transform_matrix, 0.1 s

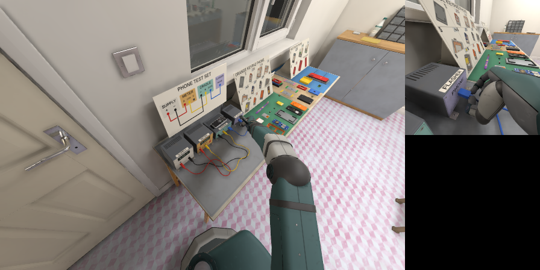R 494 694 19, -16 62 -77, 96 27 3, 0, tips 15 35 104, 18 57 108, 6 44 65. Base. Head 64 52. Camera -27 240 696, 27 55 -79, 90 -44 0
matrix: -0.226 0.962 -0.156 0.494 0.735 0.273 0.620 0.694 0.639 0.025 -0.769 0.019; gripper: 0.000; thumb: 0.015 0.035 0.104; index: 0.018 0.057 0.108; middle: 0.006 0.044 0.065
base: 0.000 0.000 0.000
head: 1.115 0.909

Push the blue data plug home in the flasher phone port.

matrix: -0.227 0.961 -0.157 0.493 0.735 0.275 0.619 0.695 0.639 0.025 -0.769 0.018; gripper: 0.017; thumb: 0.016 0.023 0.106; index: 0.016 0.071 0.107; middle: 0.006 0.043 0.071
